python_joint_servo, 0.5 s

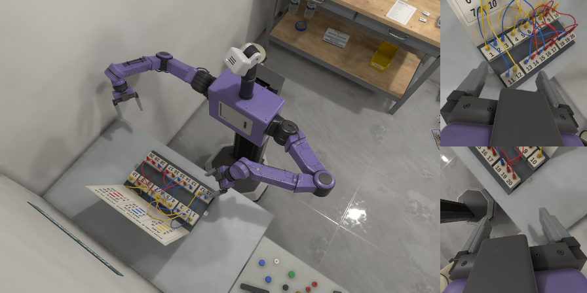R joints 149 107 61 107 -25 -129 -3, 392 -458 1118, 25 44 -86, 88 -48 1, 94. L joints 106 66 81 137 -88 -60 53, 454 93 1075, 50 -49 -72, -67 -74 3, 94. Torso joints 771. Base. Camera 829 405 2477, -36 -25 -90, -59 81 1
right.servo_j([2.600, 1.872, 1.065, 1.867, -0.430, -2.249, -0.054])
right.gripper.move(0.094)
left.servo_j([1.856, 1.155, 1.421, 2.391, -1.539, -1.039, 0.928])
left.gripper.move(0.094)
torso.move(0.771)
base.move(0.000, 0.000, 0.000)

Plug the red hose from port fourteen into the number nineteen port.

right.servo_j([2.600, 1.871, 1.063, 1.865, -0.432, -2.248, -0.057])
left.servo_j([1.845, 1.534, 1.428, 2.384, -1.234, -1.060, 0.346])
